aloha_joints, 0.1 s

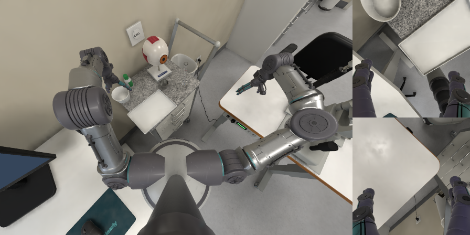R joints 149 54 29 81 -59 -88 -81, 339 -359 216, 0 0 -100, 0 100 0, 83, tips 0 -50 96, 8 49 97, -8 49 97. L joints 151 -1 -17 84 9 -69 73, 364 248 235, 0 0 -100, 0 -100 0, 83, tips 0 50 96, 8 -49 97, -8 -49 97. Torso joints 242. Camera 36 -2 695, 36 -1 -93, -4 -100 0
[2.643, -0.018, -0.288, 1.462, 0.162, -1.206, 1.266, 1.00, 0.000, 0.050, 0.096, 0.008, -0.049, 0.097, -0.008, -0.049, 0.097, 2.604, 0.944, 0.505, 1.412, -1.030, -1.540, -1.417, 1.00, 0.000, -0.050, 0.096, 0.008, 0.049, 0.097, -0.008, 0.049, 0.097, 0.242]

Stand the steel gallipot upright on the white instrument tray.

[2.650, -0.019, -0.290, 1.456, 0.161, -1.220, 1.266, 1.00, 0.000, 0.050, 0.096, 0.008, -0.049, 0.097, -0.008, -0.049, 0.097, 2.606, 0.937, 0.515, 1.401, -1.025, -1.555, -1.418, 1.00, 0.000, -0.050, 0.096, 0.008, 0.049, 0.097, -0.008, 0.049, 0.097, 0.218]
